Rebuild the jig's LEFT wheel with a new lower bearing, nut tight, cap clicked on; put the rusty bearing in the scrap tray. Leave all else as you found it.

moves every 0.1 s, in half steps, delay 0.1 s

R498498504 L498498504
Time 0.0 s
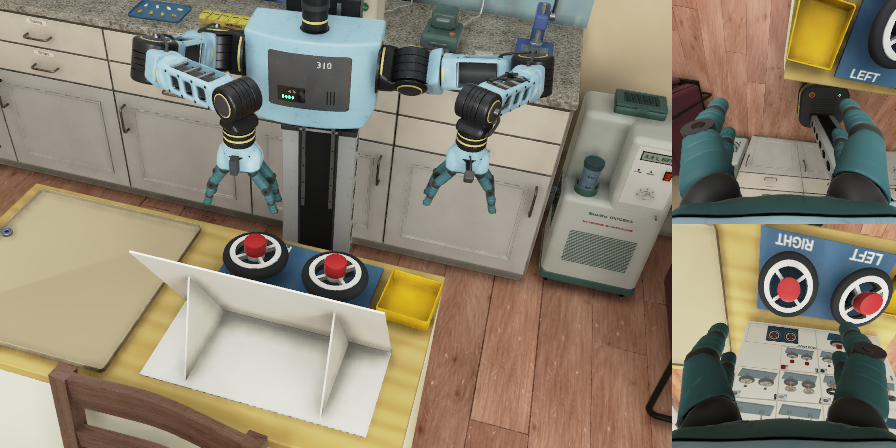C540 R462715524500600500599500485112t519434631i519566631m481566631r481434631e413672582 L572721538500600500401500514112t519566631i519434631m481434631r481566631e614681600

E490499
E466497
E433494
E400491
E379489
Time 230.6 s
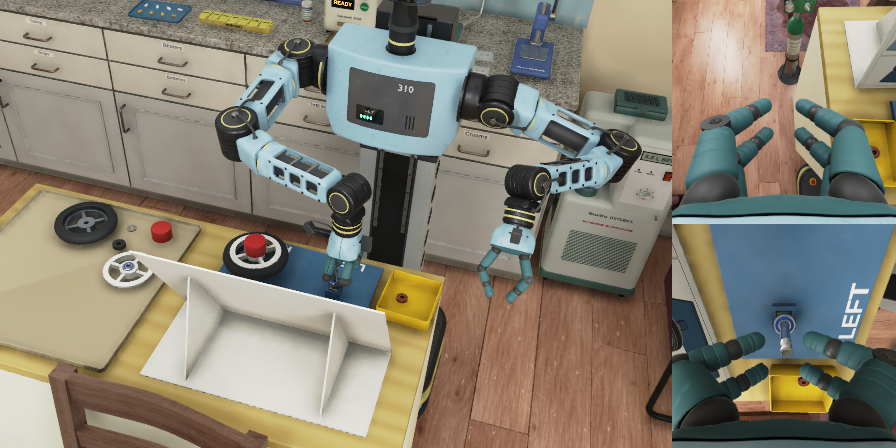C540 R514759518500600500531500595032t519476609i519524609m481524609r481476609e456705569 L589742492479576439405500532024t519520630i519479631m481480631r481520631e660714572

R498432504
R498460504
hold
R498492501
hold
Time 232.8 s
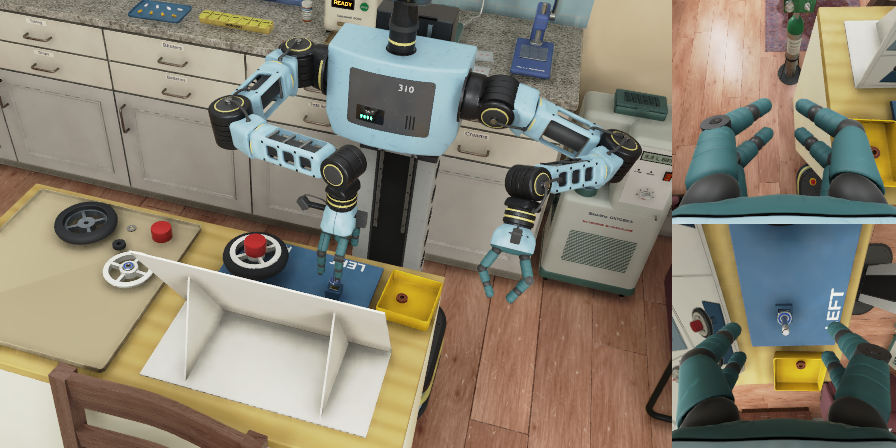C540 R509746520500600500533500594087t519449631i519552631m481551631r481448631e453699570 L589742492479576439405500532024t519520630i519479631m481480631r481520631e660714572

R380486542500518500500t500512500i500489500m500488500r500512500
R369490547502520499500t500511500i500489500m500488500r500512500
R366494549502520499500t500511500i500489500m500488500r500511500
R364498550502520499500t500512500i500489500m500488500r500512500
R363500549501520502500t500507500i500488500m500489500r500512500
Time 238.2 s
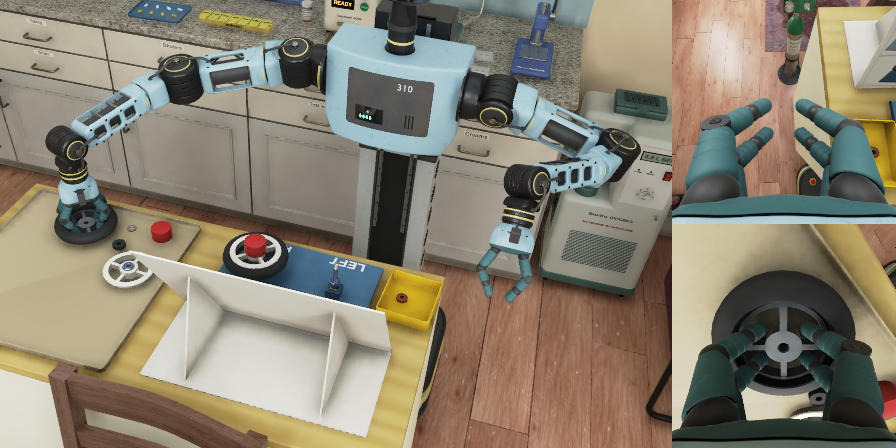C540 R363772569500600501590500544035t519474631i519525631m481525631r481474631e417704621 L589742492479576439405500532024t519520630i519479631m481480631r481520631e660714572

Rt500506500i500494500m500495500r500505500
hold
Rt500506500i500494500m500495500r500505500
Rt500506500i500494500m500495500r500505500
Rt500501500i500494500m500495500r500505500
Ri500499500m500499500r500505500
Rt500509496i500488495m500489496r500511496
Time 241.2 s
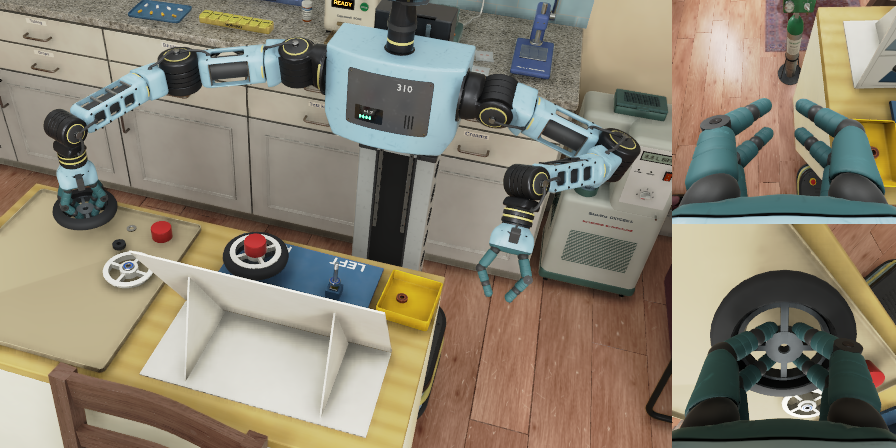C540 R366759568500600500590500544013t520486629i519516630m481516630r481484630e417701625 L589742492479576439405500532024t519520630i519479631m481480631r481520631e660714572

R595400471t498528483i500457467m500458468r500542469
R615424465i500457467m500458468
R628448459
R636470457
R640486456
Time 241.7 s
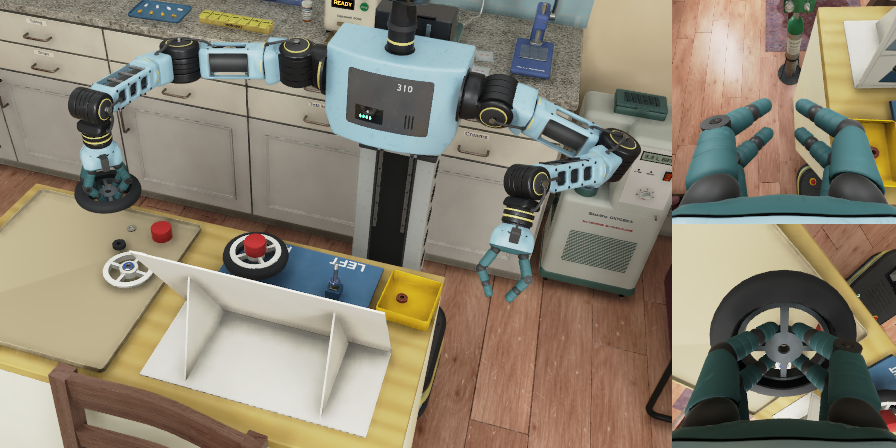C540 R385743561499600500590501544012t520487629i519515630m481515630r481485630e416697631 L589742492480576439405500532024t519520630i519479631m481480631r481520631e660713572

R643494457
R645498456
R644498454499500498500e500502467
R644498454e502498454
R642498455
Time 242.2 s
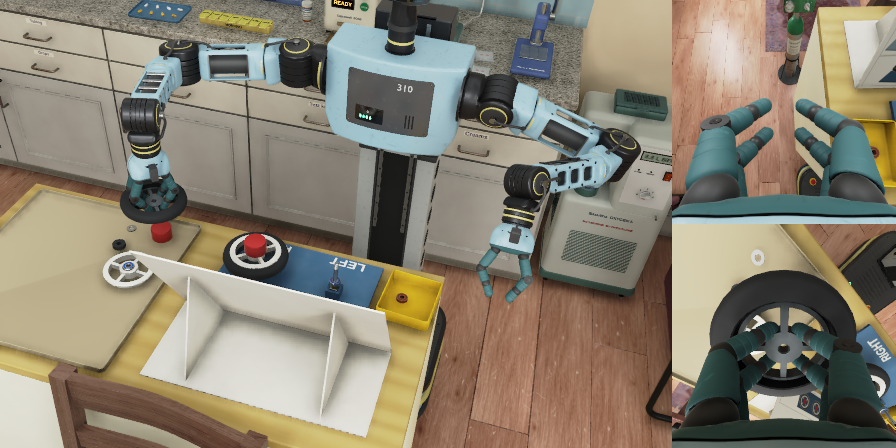C540 R413742552499600500590501544012t520487629i519515630m481515630r481485630e416697629 L589742492480576439405500532024t519520630i519479631m481480631r481520631e660713572

R642500455
R644498454
R644500454
R644498454
R643498457
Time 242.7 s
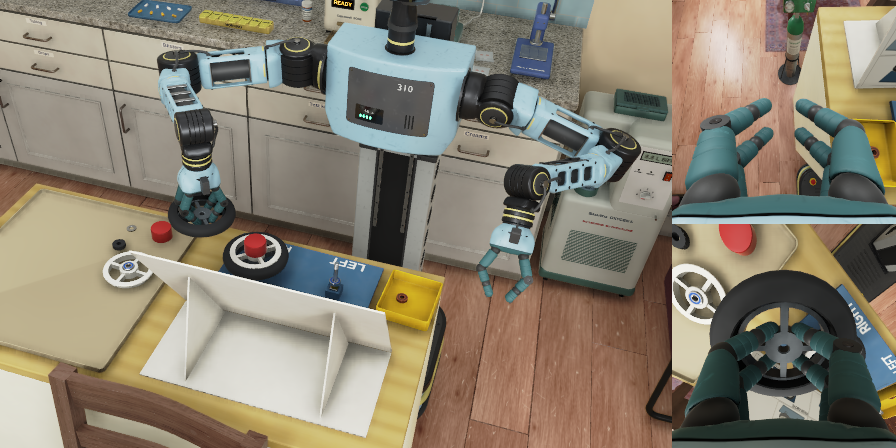C540 R440742543499600500590501544012t520487629i519515630m481515630r481485630e418698616 L589742492479576439405500532024t519520630i519479631m481480631r481520631e660713572

R643498457
R641498458
R640498456e550498402
R640500456
R640500456
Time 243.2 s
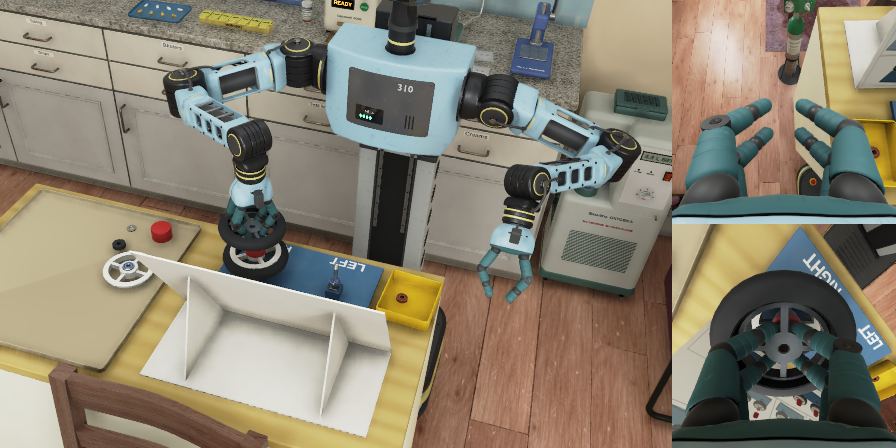C540 R468742533499600500590501544012t520487629i519515630m481515630r481485630e425699598 L589742492479576439405500532024t519520630i519479631m481480631r481520631e660713572

R640500456
R640502456
R637506459
R626512460
R611514466
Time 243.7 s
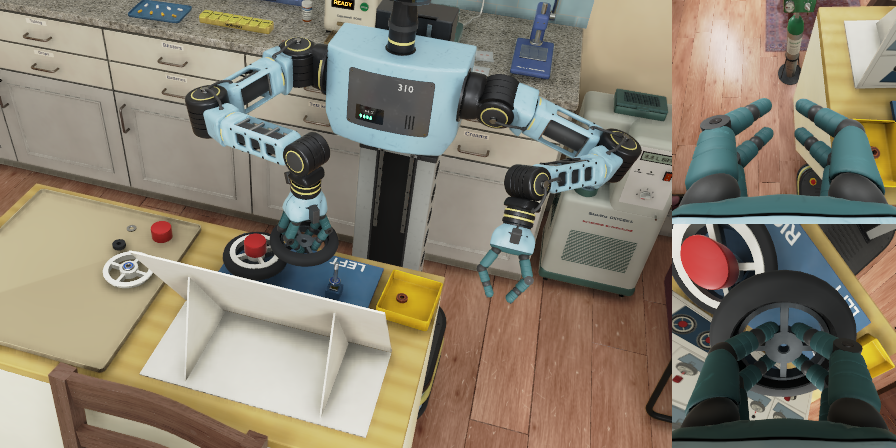C540 R495743524499600501590500544012t520487629i519515630m481515630r481485630e440699579 L589742492479576439405500531024t519520630i519479631m481480631r481520631e660713572

R586514474
R559510484
R531504492
hold
hold
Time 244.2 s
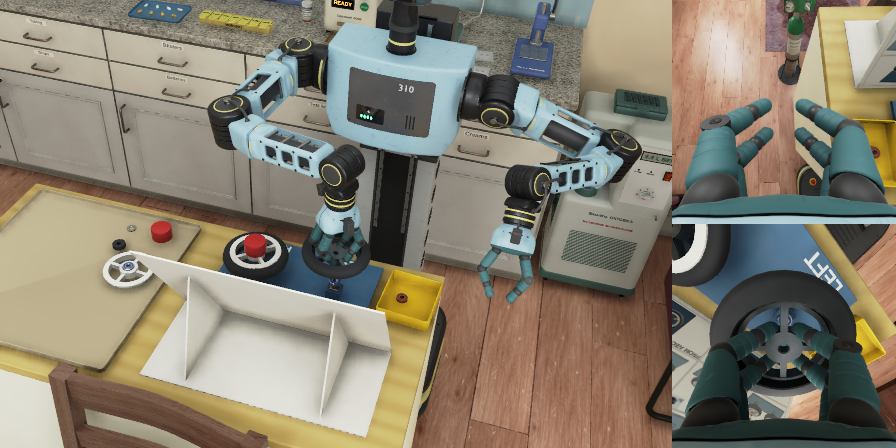C540 R510746520499600501590500544012t520487629i519515630m481515630r481485630e453699570 L589742492479576439405500532024t519520630i519479631m481480631r481520631e660713572

hold
R499498503
hold
R499498503
hold
R497500502
R495500503
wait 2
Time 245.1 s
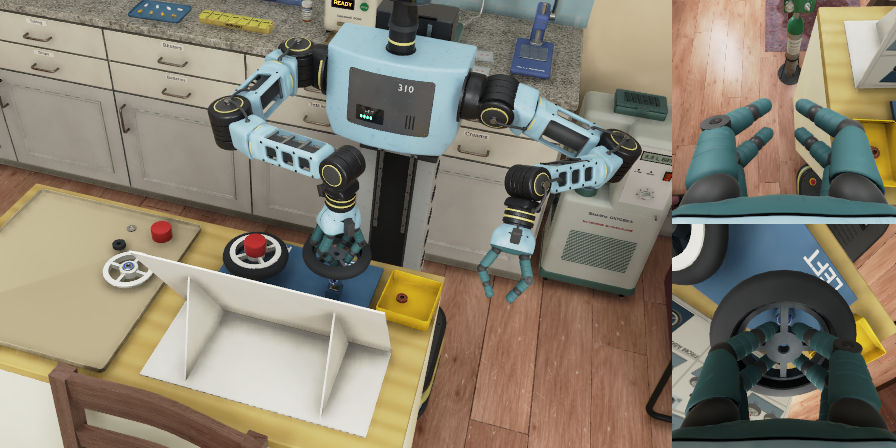C540 R510746519500600500590500544012t520487629i519515630m481515630r481485630e453700570 L589742492479576439405500532024t519520630i519479631m481480631r481520631e660714572

hold
R499498503
hold
R500500504
R500502507
R501504509
R501508509
R500510507
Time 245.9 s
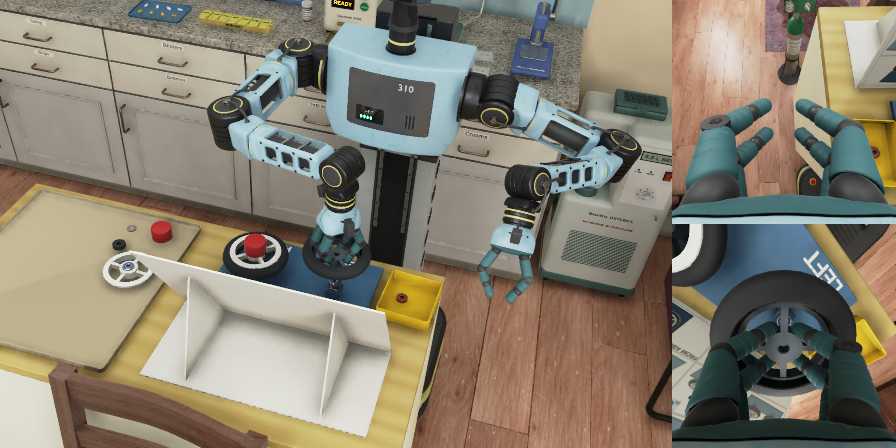C540 R510747520500600500590500544012t520487629i519515630m481515630r481485630e453700570 L589742492479576439405500532024t519520630i519479631m481480631r481520631e660714572

R499512506
R499514503
R499514503
R499512503
R499512503
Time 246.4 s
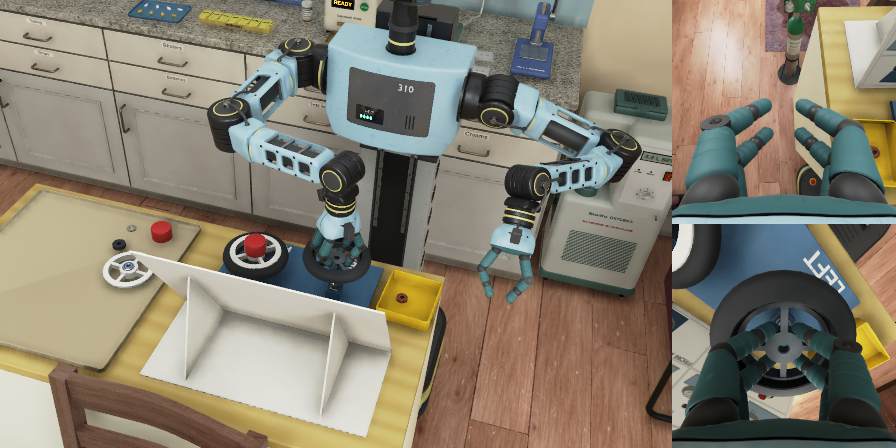C540 R510750520500600500590500544012t520487629i519515630m481515630r481485630e452701570 L589742492479576439405500532024t519520630i519479631m481480631r481520631e660714572

R499512503
R499514503
R498514504
R498514504
R498512504
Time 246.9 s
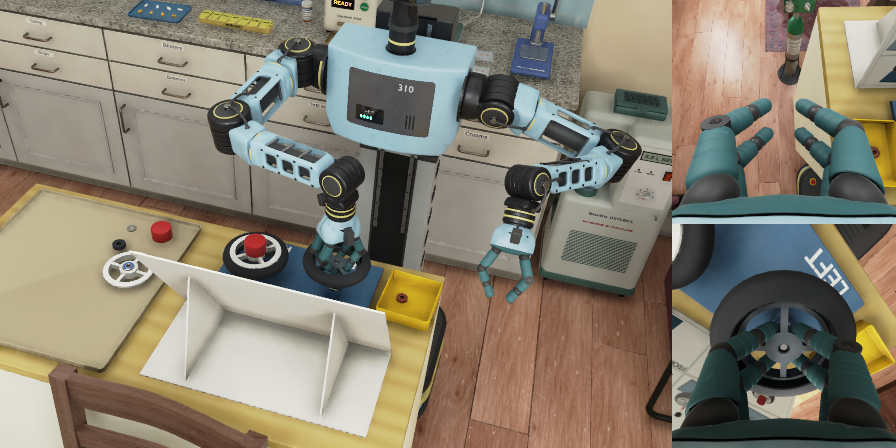C540 R510753520500600500590500544012t520487629i519515630m481515630r481485630e452703570 L589742492479576439405500532024t519520630i519479631m481480631r481520631e660714572

R497512502
R496512500
R496514500
R496514500
R497514502
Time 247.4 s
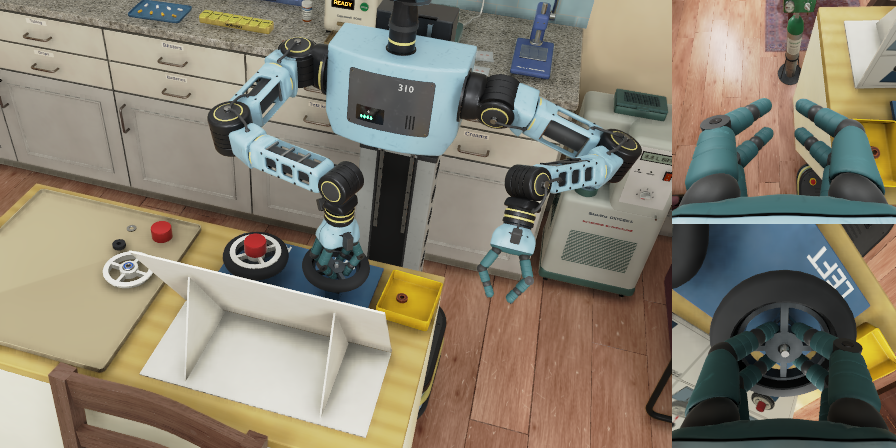C540 R510756520500600500590500544012t520487629i519515630m481515630r481485630e452704571 L589742492479576439405500532024t519520630i519479631m481480631r481520631e660714572

R497514502
R497514502
R497514502
R497512502
R497512502
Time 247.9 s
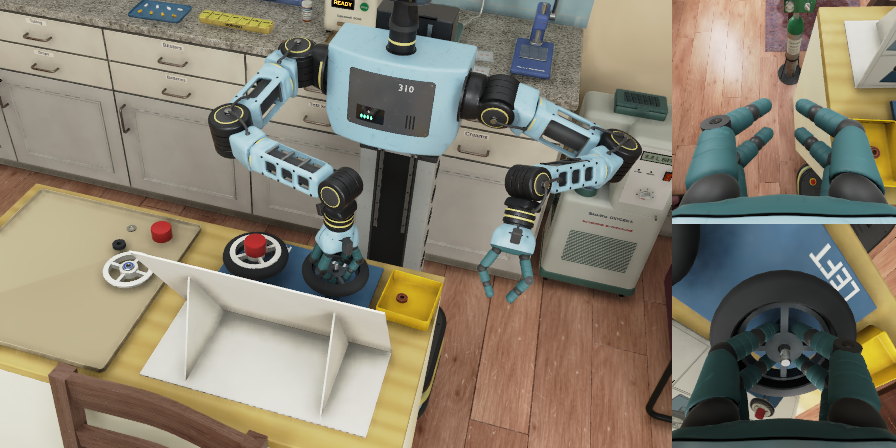C540 R510759520500600500590500544012t520487629i519515630m481515630r481485630e452706571 L589742492479576439405500532024t519520630i519479631m481480631r481520631e660713572

R497512502
R497512502
R497508502
R497506502
R497506502
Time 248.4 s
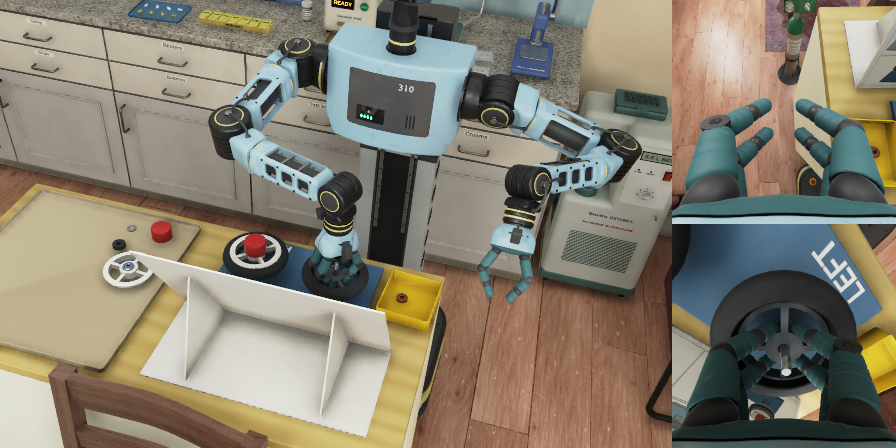C540 R510762520500600500590500544012t520487629i519515630m481515630r481485630e452707571 L589742492479576439405500532024t519520630i519479631m481480631r481520631e660713572

R497506502
R497508502
R497508502
R498510504
R498514504
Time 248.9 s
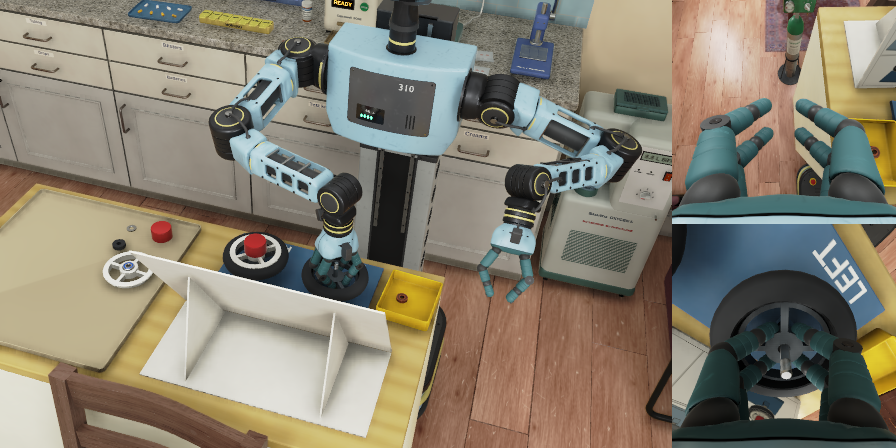C540 R510762520500600500590500544012t520487629i519515630m481515630r481485630e452707571 L589742492479576439405500532024t519520630i519479631m481480631r481520631e660713572

R497516502
R497518502
R497520502
R497498502
hold
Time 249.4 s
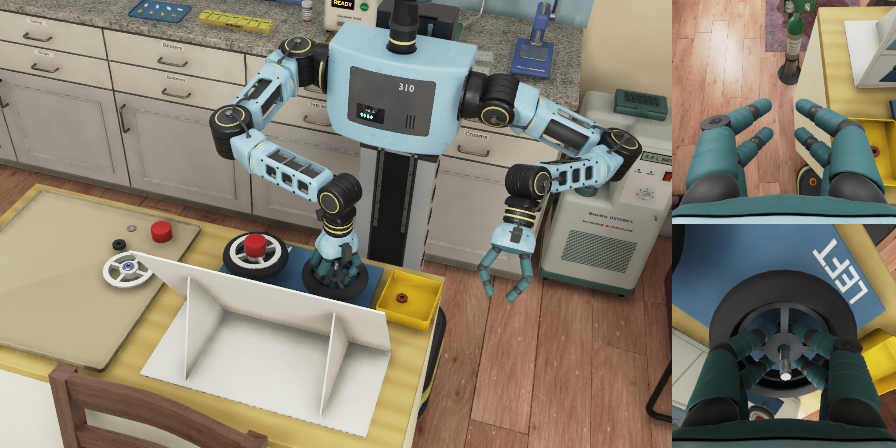C540 R510763520500600499590500544012t521487628i519515630m481515630r481485630e452707571 L589742492479576439405500532024t519520630i519479631m481480631r481520631e660713572

hold
hold
hold
hold
R499498503
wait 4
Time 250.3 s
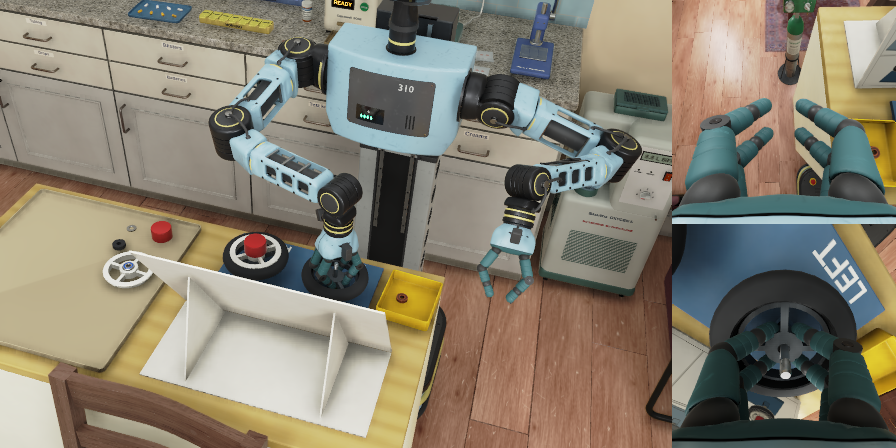C540 R510762520500600500590500544012t521487629i519515630m481515630r481485630e453707571 L589742492479576439405500532024t519520630i519479631m481480631r481520631e660713572

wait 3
R498500504t498526484i500458469m500460470r500540470
Rt499517491i500469481m500470482r500530482
Rt499500500i500492496m500493497r500507497
R497500502t499488502i500509500m500510501r500491501
Rt498487502i500511501m500512501r500489501
Rt498487502i500511501m500512501r500489501
R498494504t498493501i500508501m500507501
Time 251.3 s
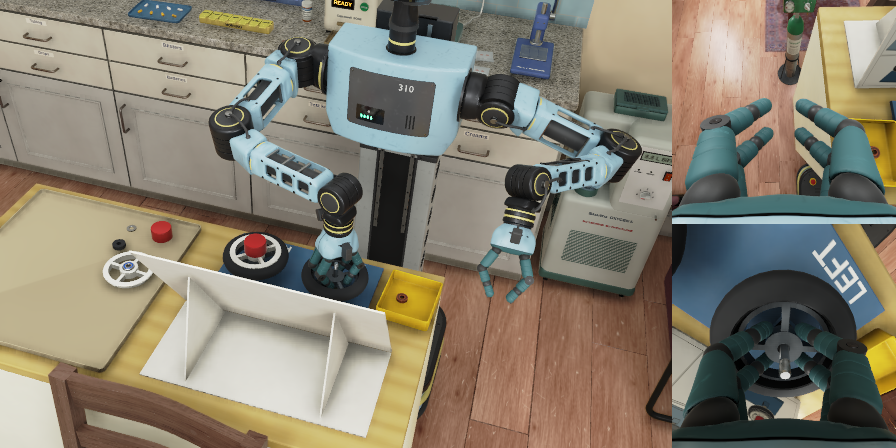C540 R510762520500600500590500544026t520479630i519521630m481521630r481479630e452707571 L589742492479576439405500532024t519520630i519479631m481480631r481520631e660713572

R499484503t499497501i500502501m500503501r500498501
R498466504i500499500m500500501
R497448502t500504499i500494499m500495499r500505499
R497436502t500510498i500487497m500487497r500513497
R499434503t500501500i500499500m500499500r500501500
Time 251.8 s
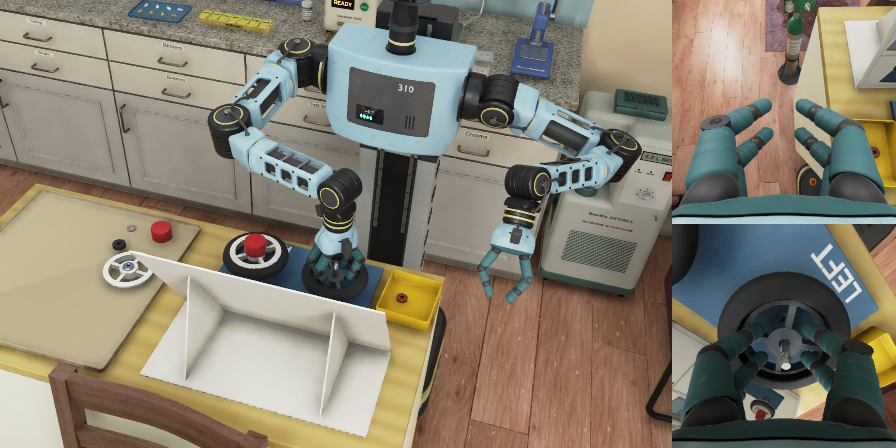C540 R509759520500600500590500544037t518473631i519526631m481526631r481474631e452705571 L589742492479576439405500532024t519520630i519479631m481480631r481520631e660713572

R499444503i500503501r500497501
R499460503m500506501
R499476503
Ri500502500
hold
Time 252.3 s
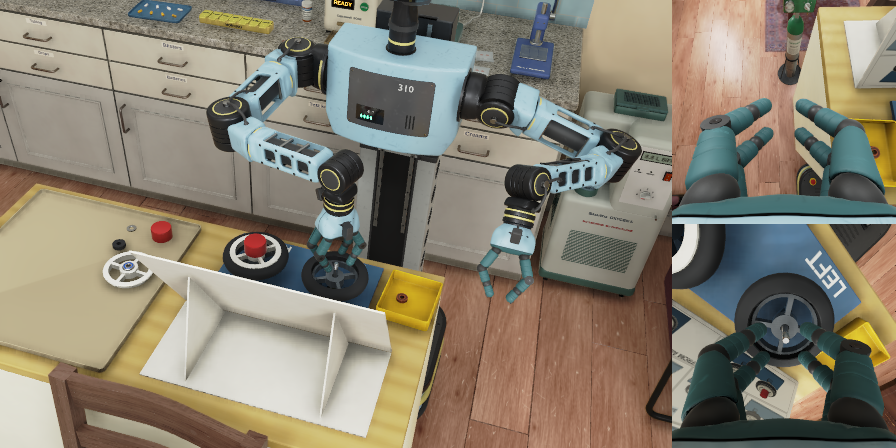C540 R509749520500600500590500544034t518474631i519525631m481525631r481475631e452701570 L589742492479576439405500532024t519520630i519479631m481480631r481520631e660713572

hold
hold
R489496505500498500500
R475494506500496500500
R450486508500490500500
R426482511500486500500
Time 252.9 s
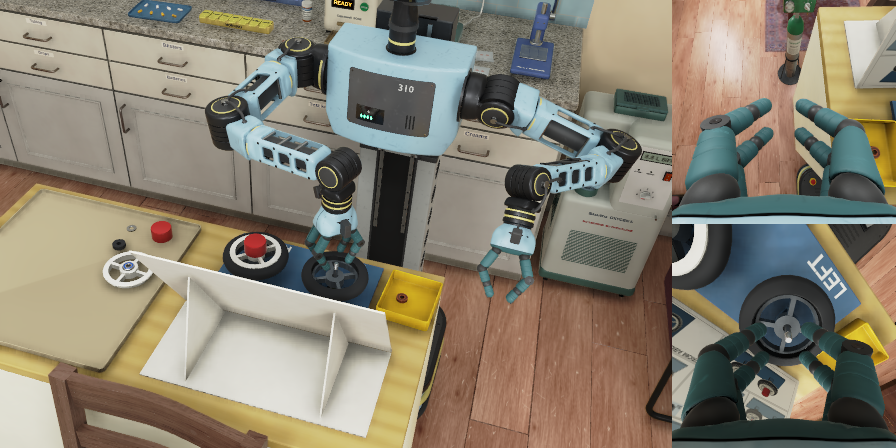C540 R507748520500600500589500545035t518474631i519526631m481526631r481475631e451701571 L589742492479576439405500532024t519520630i519479631m481480631r481520631e660713572

R398478515500480500500
R378480516500476500500
R362484518500472500500
R358490519500472500500
R356496520500472500500
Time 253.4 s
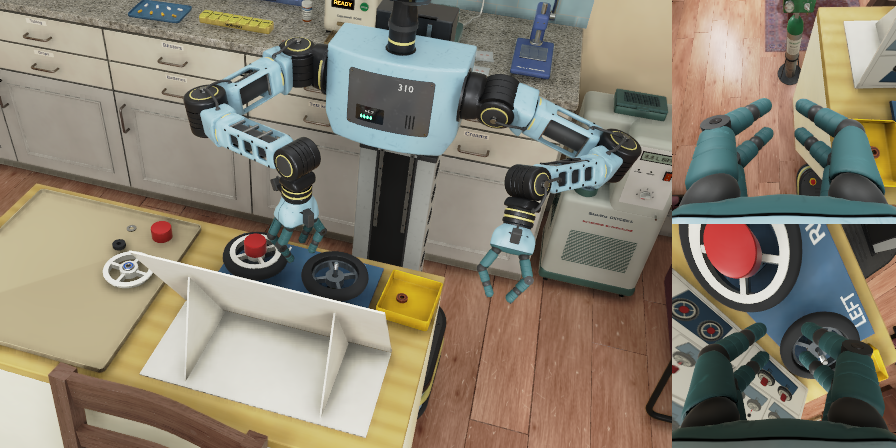C540 R486744523500600500581500558035t518474631i519526631m481526631r481475631e439699580 L589742492479576439405500532024t519520630i519479631m481480631r481520631e660714572

R356498520500472500500
R355500521500472500500
R355500521501472502500
R354500519501472502500
R355500518501470502500
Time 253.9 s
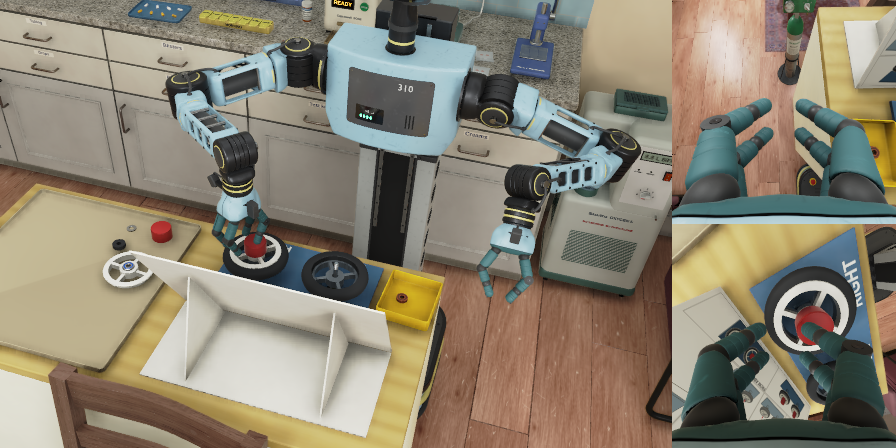C540 R457744526501600500569499573035t518474631i519526631m481526631r481475631e427699594 L589742492479576439405500532024t519520630i519479631m481480631r481520631e660714572

R355498518498470501500
R356498520498470501500
R356500520498472501500
R356502520501472502500
R358510519501472502500
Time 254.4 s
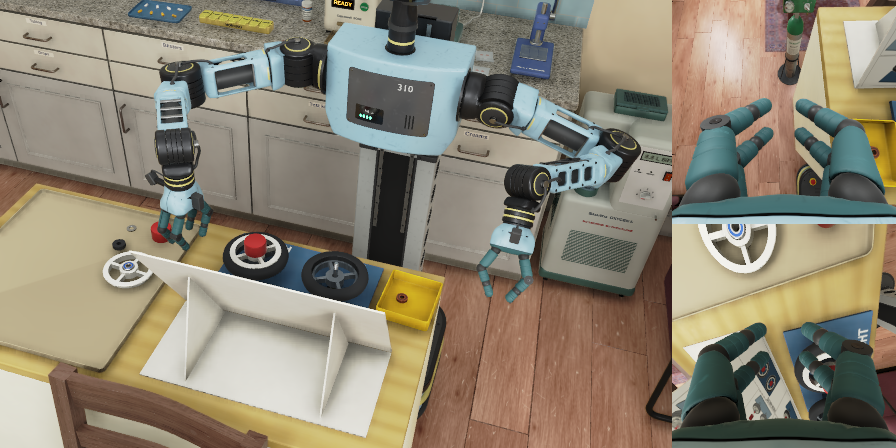C540 R429744529501600500553499585035t518474631i519526631m481526631r481475631e421698604 L589742492479576439405500532024t519520630i519479631m481480631r481520631e660714572

R360520518499472503500
R367538518498474501500
R379556517499476503500
R405574515499480503500
R433582509499486503500
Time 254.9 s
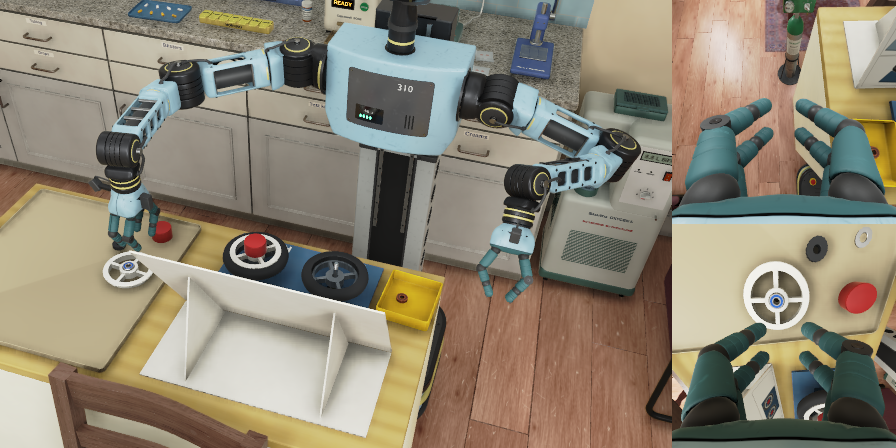C540 R402750532501600500536499593035t518474631i519526631m481526631r481475631e421699607 L589742492479576439405500532024t519520630i519479631m481480631r481520631e660714572

R461572506
R483556503
R495534503
hold
hold
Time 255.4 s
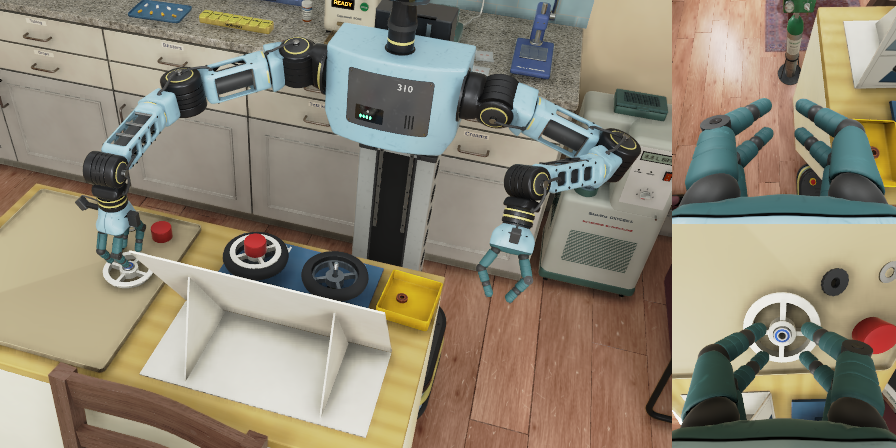C540 R395762533501600500532500595035t518474631i519526631m481526631r481475631e421703605 L589742492479576439405500532024t519520630i519479631m481480631r481520631e660714572

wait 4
R503498501
R504498500
hold
hold
hold
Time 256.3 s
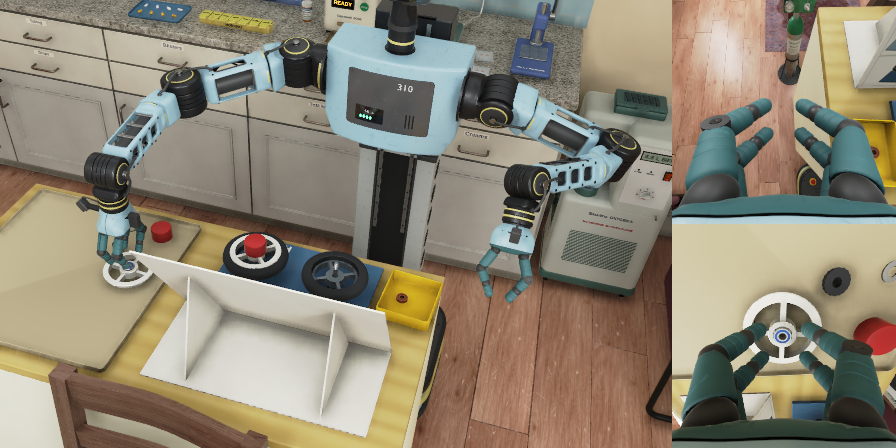C540 R395763533500600500532500595035t518474631i519526631m481526631r481475631e422703605 L589742492479576439405500532024t519520630i519479631m481480631r481520631e660714572

hold
R503506501500502500500
R504516500500504500500
R504534500500506500500
R504546500500508500500
R504546500
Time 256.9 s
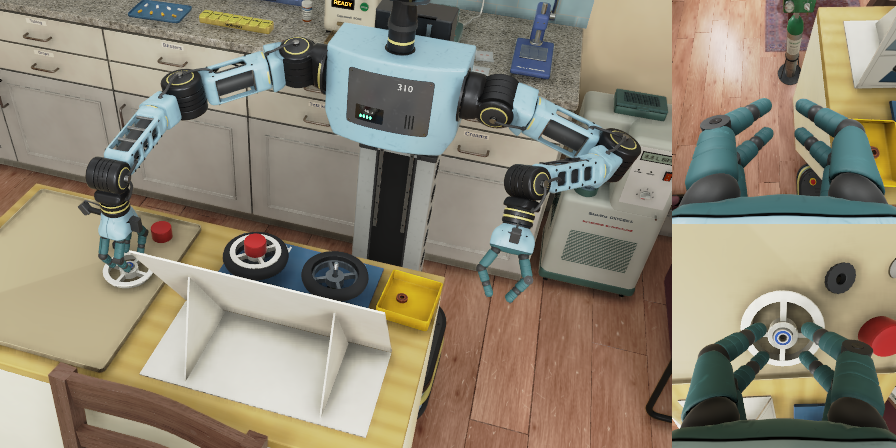C540 R396766533500600500534500594035t518474631i519526631m481526631r481475631e422704605 L589742492479576439405500532024t519520630i519479631m481480631r481520631e660714572

R503538501
R503522501
hold
hold
R501500502
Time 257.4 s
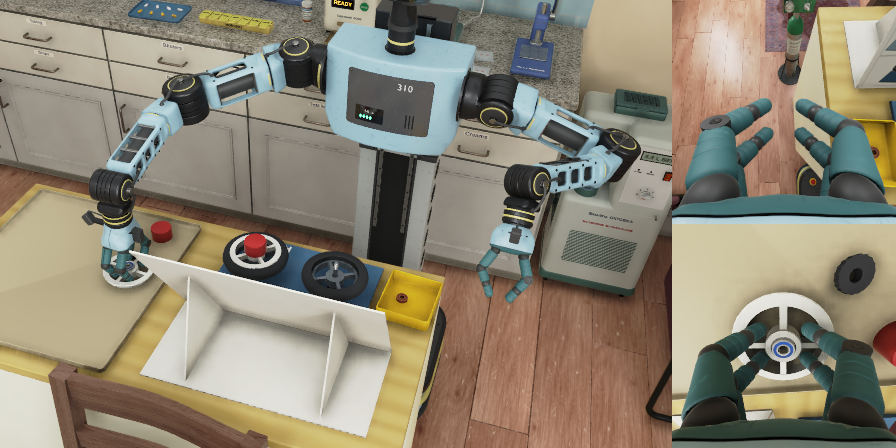C540 R396772532500600500536499593035t518474631i519526631m481526631r481475631e423707604 L589742492479576439405500532024t519520630i519479631m481480631r481520631e660714572

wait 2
Rt500505500i500495500m500495500r500506500
hold
Rt500505500i500495500r500506500
Rt500505500i500495500m500495500r500506500
Rt500505500i500495500m500495500r500506500
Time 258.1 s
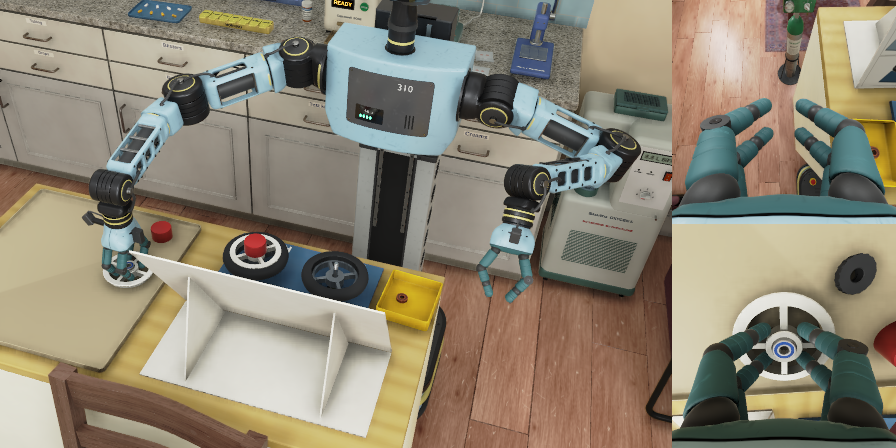C540 R396772532500600500536500593026t518479631i519521631m481521631r481480631e423707604 L589742492479576439405500532024t519520630i519479631m481480631r481520631e660714572

Rt500505500i500498500m500495500r500501500
Rt500505498i500492498m500492498r500509497
Rt500510496i500483494m500484494r500517493
Rt500514493i500476489m500477489r500524488
Rm500478490r500523490
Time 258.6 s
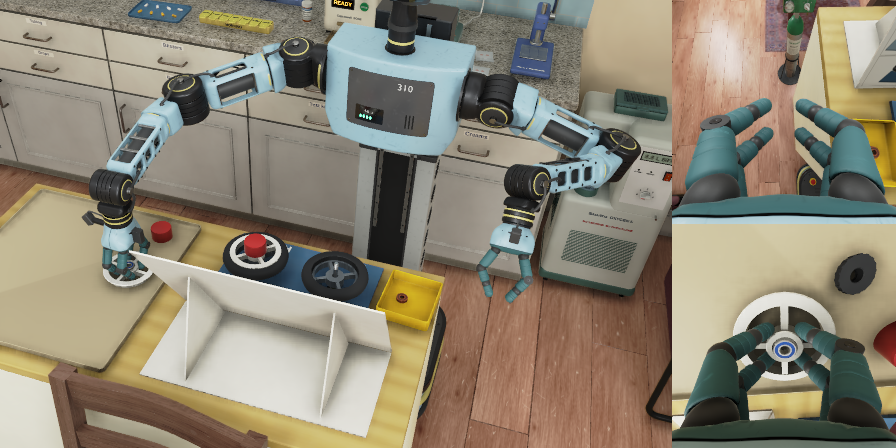C540 R396772532500600500536500593019t519483631i519518631m481519631r481483631e423707604 L589742492479576439405500532024t519520630i519479631m481480631r481520631e660714572

Ri500478490r500521490
Ri500479491
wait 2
R501486502
R501472502500498500500
R506448501500494500500
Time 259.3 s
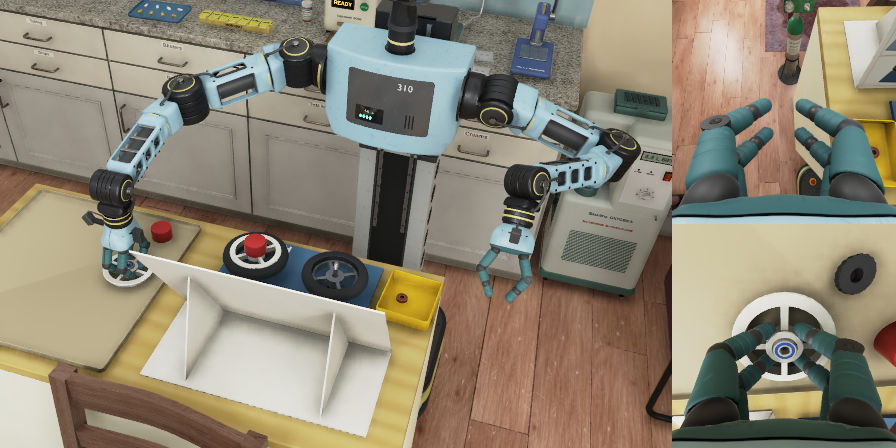C540 R396772532500600500536500593017t519484630i519517631m481517630r481484630e423707604 L589742492479576439405500532024t519520630i519479631m481480631r481520631e660714572

R513428501500490500500
R528404499500484500500
R544392498500480500500e491456508
R568392495500478500500e494462509
R590404493500478500500e496470505
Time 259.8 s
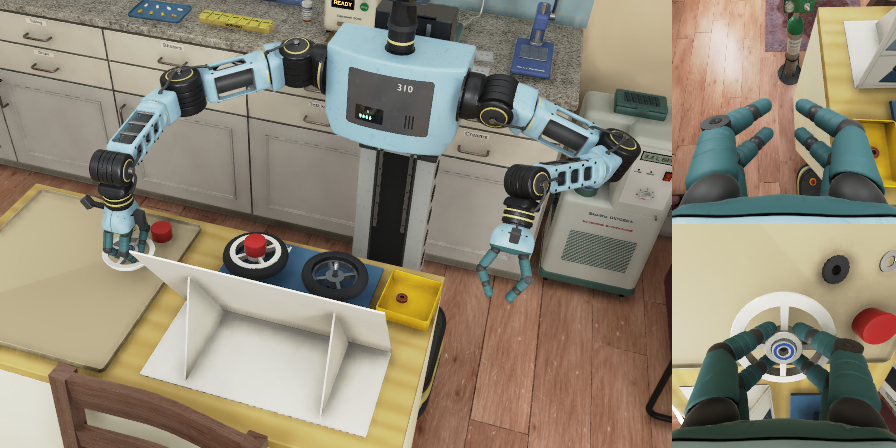C540 R399758532500600500529500596015t520485629i519517630m481515629r481485630e421702606 L589742492479576439405500532024t519520630i519479631m481480631r481520631e660714572

R611424492500478500500e499480498
R626446489502478499500e503486493
R637466489502478499500
R642484489502480499500
R643492488501482497500
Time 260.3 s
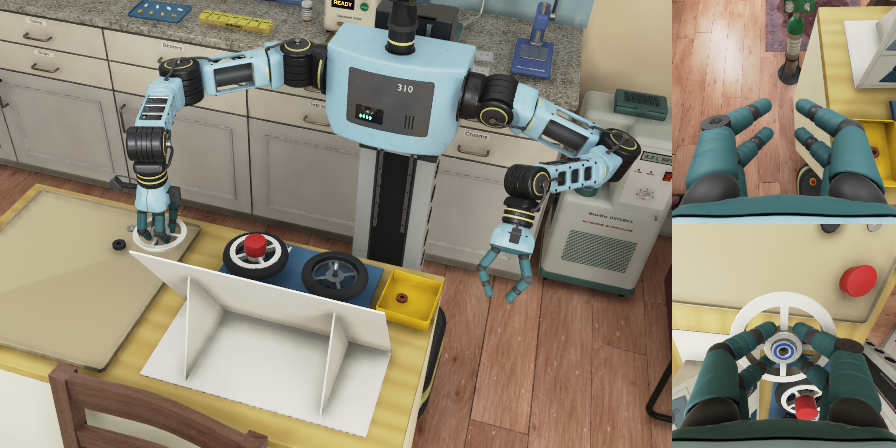C540 R420743530499600500514500599015t520485629i519517630m481515629r481485630e421697606 L589742492479576439405500532024t519520630i519479631m481480631r481520631e660713572

R643496488501482497500
R643498488501482497500
R643500488499482498500
R643500488499482498500
R642500489499482498500
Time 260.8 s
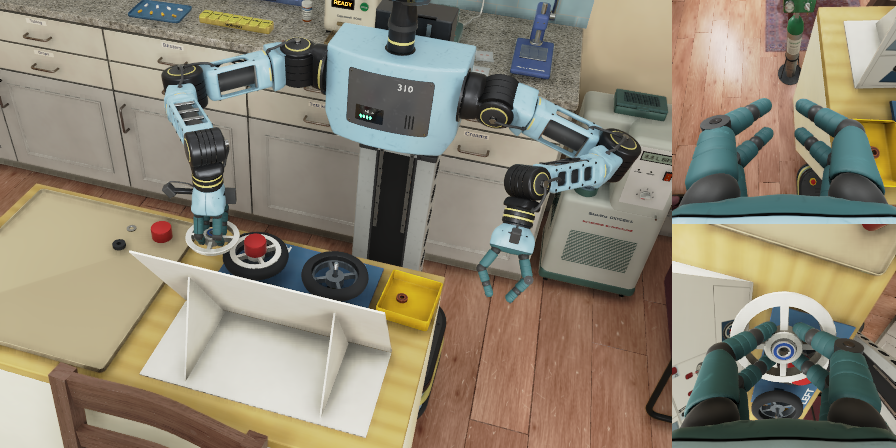C540 R448742527500600500502500600015t520485629i519517630m481515629r481485630e424698599 L589742492479576439405500532024t519520630i519479631m481480631r481520631e660713572

R642498489501482497500
R642500489502482499500
R642500489500482500500
R642500489499482498500
R640504490499482498500
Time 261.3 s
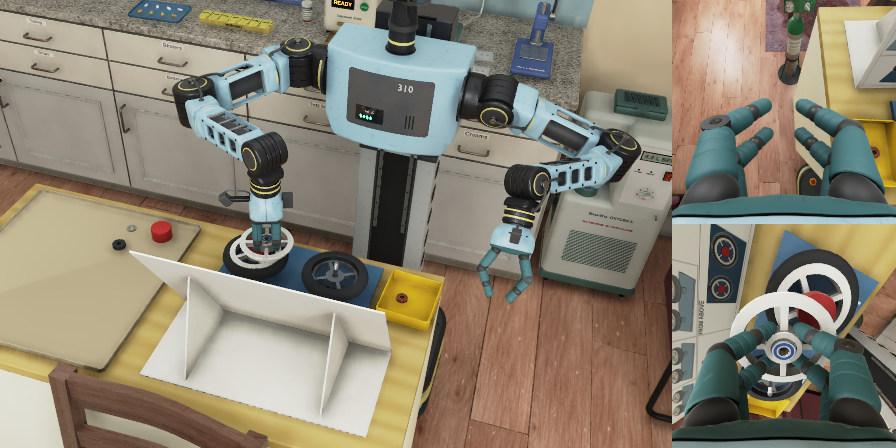C540 R476743524500600501490499599015t520485629i519517630m481515629r481485630e433699586 L589742492479576439405500532024t519520630i519479631m481480631r481520631e660713572

R637508489499482498500
R624512490499484498500
R608514491499486498500
R581512496499490498500
R556510498499492498500
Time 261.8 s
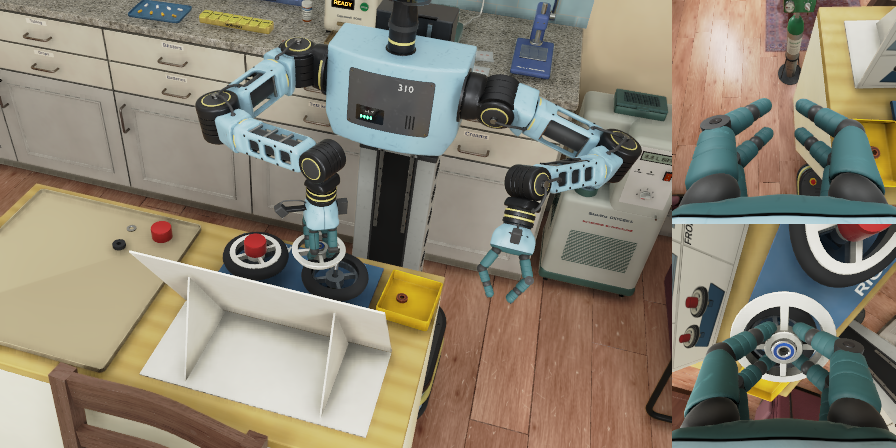C540 R503744521500600500478499598015t520485629i519517630m481515629r481485630e447699573 L589742492479576439405500531024t519520630i519479631m481480631r481520631e660714572

R531506500
hold
R504500502
hold
hold
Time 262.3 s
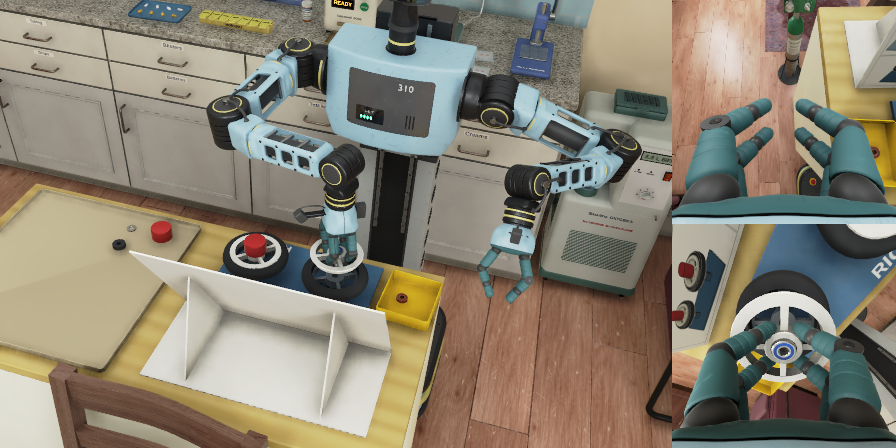C540 R510746521500600500475500597015t520485629i519517630m481515629r481485630e452700570 L589742492479576439405500532024t519520630i519479631m481480631r481520631e660713572

hold
hold
R495498503
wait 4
R499500503t498519491i500469482m500471484r500531482
R499504503t498527485i500458470m500461472r500541470
R499508503t498527484i500458469m500460471r500542469
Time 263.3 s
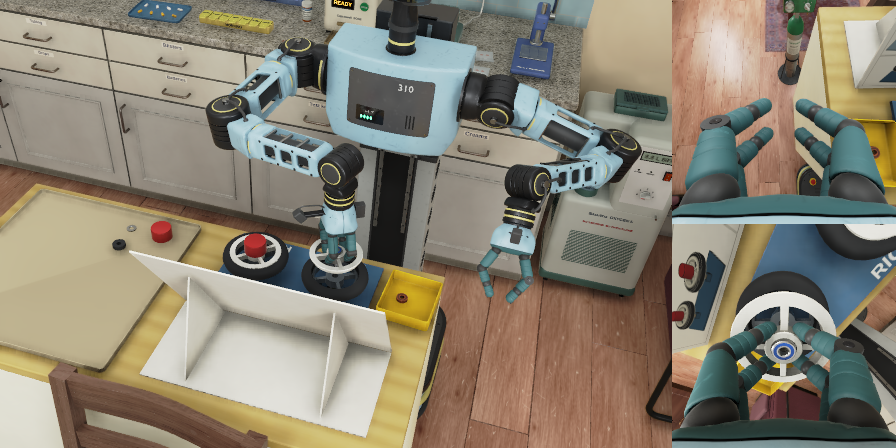C540 R510746521500600500475500597015t520486629i519516630m481515629r481485630e452700570 L589742492479576439405500532024t519520630i519479631m481480631r481520631e660714572

R499510503
R499512503
R499514503
R499514503
R498514501
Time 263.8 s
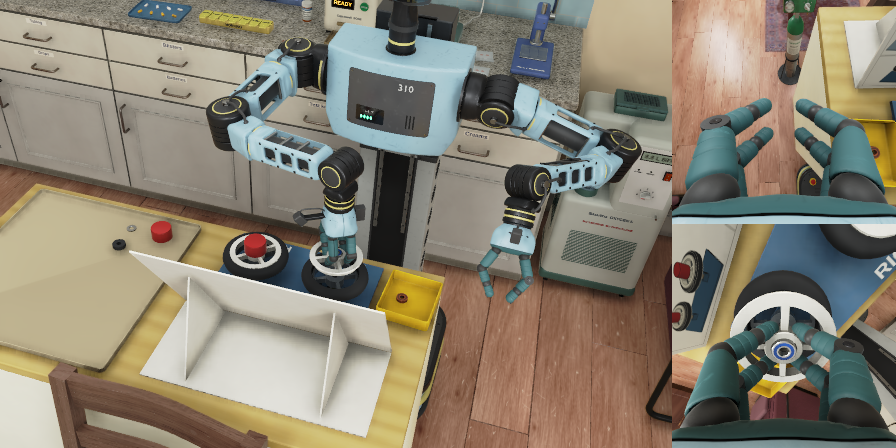C540 R510748521500600500475500597012t521487628i519516630m481513629r481486630e452701571 L589742492479576439405500532024t519520630i519479631m481480631r481520631e660714572

R498514501
R498514501
R498514504
R498514504
R498514504
